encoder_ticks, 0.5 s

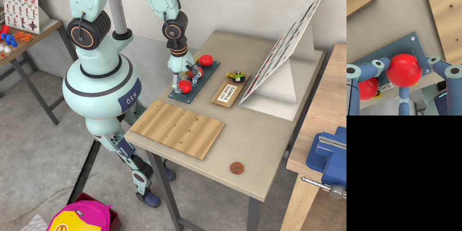R joints -14 16 140 -3 18 166, 282 79 43, -2 1 -100, -85 -52 2, 52, tips 0 -34 146, 29 17 146, -30 17 146. Torso joints 287. Base. Camera 750 -600 744, -44 54 -72, 86 49 -16
1887,2235,3638,2008,2255,3935,52,0,-34,146,29,17,146,-30,17,146,287,0,0,2048

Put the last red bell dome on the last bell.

1884,2237,3639,2000,2252,3911,57,0,-38,146,32,19,146,-33,19,147,287,0,0,2048
